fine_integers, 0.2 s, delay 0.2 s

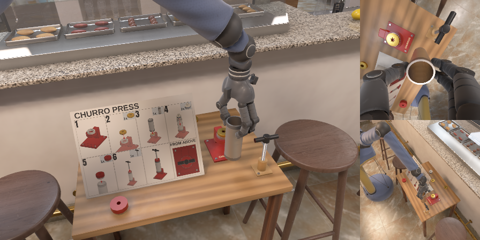R 287 -1067 209, 0 1 -100, -97 -26 0, 48, tips 0 -36 176, 15 35 178, -15 34 178. Base. Camera -351 -673 758, 78 -25 -57, -34 -94 -5
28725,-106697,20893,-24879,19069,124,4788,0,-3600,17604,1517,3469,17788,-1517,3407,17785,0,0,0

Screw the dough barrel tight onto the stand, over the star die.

36756,-108385,26752,-30056,8701,60,3326,0,-1704,17102,1517,1904,17383,-1517,1949,17450,1,2,-2
